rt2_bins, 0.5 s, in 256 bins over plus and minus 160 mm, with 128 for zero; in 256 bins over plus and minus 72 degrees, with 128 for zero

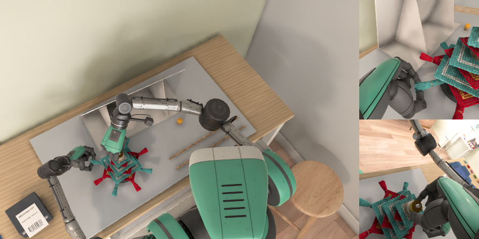R 468 168 980, 0 -1 -100, -58 81 -1, 11, tips 15 29 124, 15 67 125, 6 43 73, -10 40 65, -21 39 59. L 545 249 842, -37 -43 -82, -77 64 1, 5, tips 16 -30 108, 18 -57 109, 6 -45 63, -10 -43 55, -22 -42 51. Base. Camera -45 374 2261, 35 -33 -88, -57 -82 8

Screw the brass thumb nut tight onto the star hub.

0 128 128 129 129 127 47 255 128 132 127 128 126 128 129 128 125 128 128 126 128 128 126 128 128 128 128 128 128 255 128 128 128 128 128 128 128 128 128 128 128 128 128 128 128 128 128 128
